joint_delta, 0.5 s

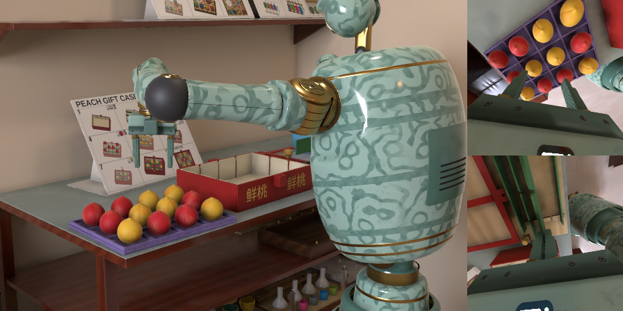R joints 119 61 -101 133 -116 107 -53, 393 -242 141, 0 -1 -100, -100 -1 0, 3. L joints 132 77 -113 115 134 -111 29, 444 388 159, 1 0 -100, -70 -71 0, 68. Torso joints 222. Base. Camera -762 1310 523, 69 -69 -22, -70 -71 0

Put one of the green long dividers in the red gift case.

R437253550396503467657497 L500501500500501500500500 B500500500
